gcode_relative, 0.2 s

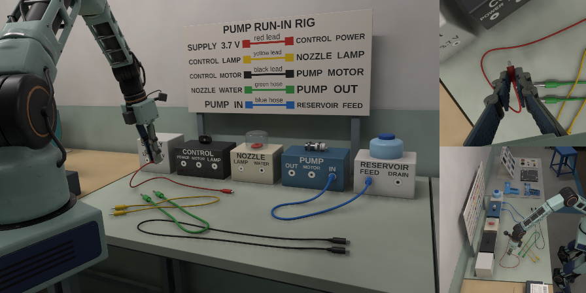R 538 353 101, 22 -1 -97, -1 -100 1, 12. Base. Camera -161 -600 416, 70 67 -25, 68 -73 -6

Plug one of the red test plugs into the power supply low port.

G91 G1 X-16.4 Y37.6 Z-9.9 A-0.1 B0.2 C11.0 S0.2
